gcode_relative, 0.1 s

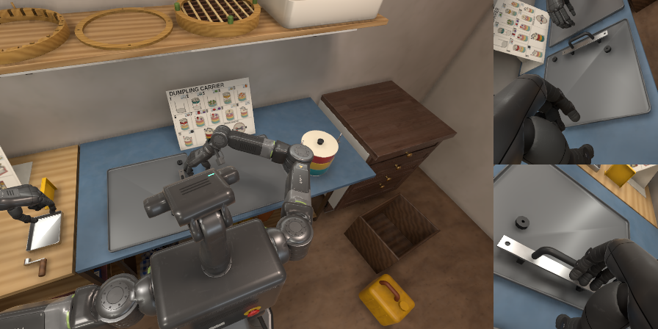R 487 -50 112, -1 0 -100, 16 99 0, 44, tips 15 17 124, 21 76 125, 4 77 125, -12 77 122, -28 79 109. L 369 446 271, 0 0 -100, -34 94 0, 18, tips 15 -23 124, 15 -70 125, 6 -44 74, -10 -40 66, -22 -40 59. Base. Camera -168 30 985, 57 -26 -78, -36 -93 5

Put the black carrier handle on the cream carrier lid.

T1 G91 G1 X1.0 Y18.0 Z-4.1 A0.0 B-0.1 C1.8 S44.2
T2 G91 G1 X0.0 Y0.0 Z0.0 A0.0 B0.0 C0.0 S18.2
